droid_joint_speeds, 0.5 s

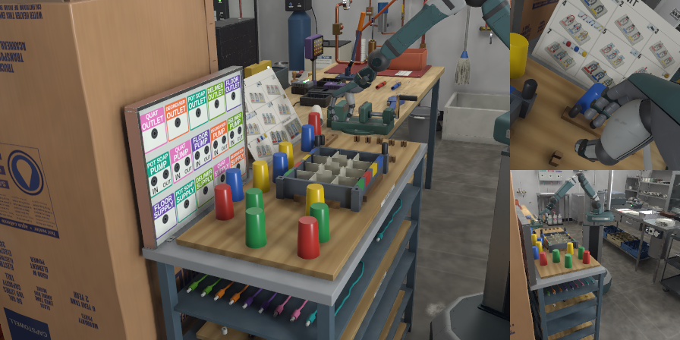R joints 69 31 102 9 14, 302 -564 159, 15 2 -99, 17 -98 0, 29, tips 15 25 124, 24 69 125, 6 69 125. Torso joints 704. Base. Camera 1746 520 689, -63 -68 -37, -72 70 -5

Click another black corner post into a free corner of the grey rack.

[0.15, 0.54, -0.65, 0.10, 0.22, 0.70, 0.000, 0.000, 0.000, 0.000, 0.000, 0.000, 0.000, 0.000, 0.000, 0.000, 0.000, 0.000, 0.000]
